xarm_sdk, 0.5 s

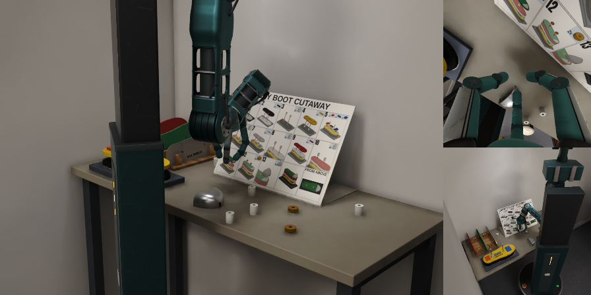R 171 235 166, -9 4 -100, 64 -76 -9, 38, tips 0 -27 153, 24 14 153, -23 14 153. Base. Camera -245 -1390 662, 23 94 -27, 97 -24 0
arm.set_servo_cartesian([170.9, 234.6, 165.7, -174.9, 2.2, 40.3])
arm.set_gripper_position(216)
arm.move_thumb(0.0, -26.9, 152.5)
arm.move_index(23.7, 13.7, 152.8)
arm.move_middle(-23.4, 13.5, 152.6)
base.move(0.0, 0.0, 0.0)

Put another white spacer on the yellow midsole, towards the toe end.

arm.set_servo_cartesian([228.1, 170.6, 126.8, -180.1, 0.0, 25.5])
arm.set_gripper_position(214)
arm.move_thumb(0.0, -27.0, 152.5)
arm.move_index(23.2, 13.4, 152.9)
arm.move_middle(-23.7, 13.2, 152.6)
